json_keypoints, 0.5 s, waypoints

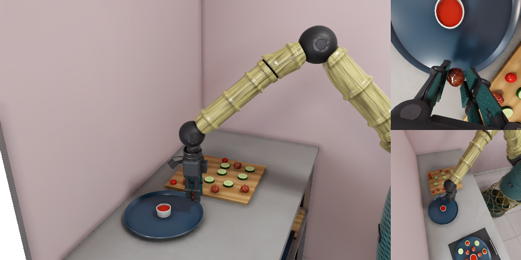R 792 -72 883, -2 -1 -100, 13 -99 0, 30. Base. Camera 383 1049 1659, 31 -86 -41, -94 -33 -1
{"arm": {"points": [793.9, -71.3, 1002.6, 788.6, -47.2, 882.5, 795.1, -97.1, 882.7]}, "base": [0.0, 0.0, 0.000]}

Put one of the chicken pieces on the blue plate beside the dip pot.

{"arm": {"points": [834.7, -13.3, 991.1, 832.1, 10.2, 871.1, 835.6, -37.6, 871.2]}, "base": [0.3, 0.0, 0.000]}
